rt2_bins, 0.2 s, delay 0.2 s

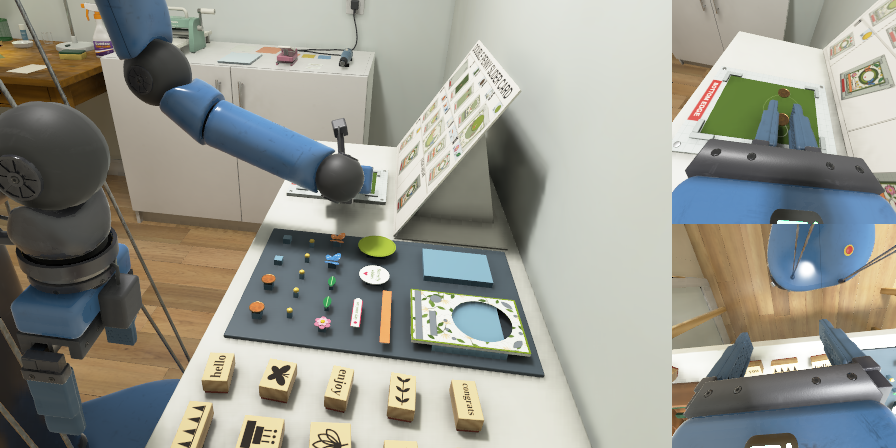R 230 -216 869, -8 0 -100, 0 100 0, 94. L 458 340 826, 7 90 -42, 100 -7 0, 19. Base. Camera 461 -508 1226, -3 86 -52, 100 6 4

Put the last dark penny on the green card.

0 128 128 128 128 128 128 0 128 129 132 106 130 128 219 128 128 128
